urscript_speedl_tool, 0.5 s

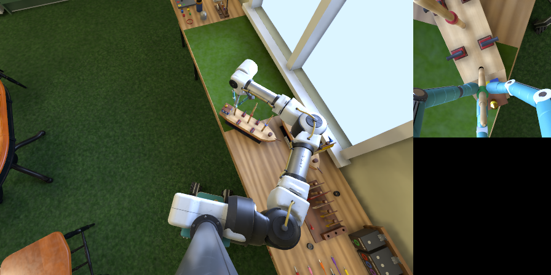R 182 975 593, 0 100 0, -100 0 -6, 12, tips 0 -11 201, 11 7 201, -11 7 201. Base. Camera 1192, 0 93 36, 100 0 0

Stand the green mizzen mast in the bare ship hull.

speedl(in_tool([0.000, 0.000, 0.014, 0.00, 0.00, 0.00]), a=5)
rq_move(255)
set_thumb([0.000, 0.000, 0.000])
set_index([0.000, 0.000, 0.000])
set_middle([0.000, 0.000, 0.000])
set_base([0.000, 0.000, 0.000])
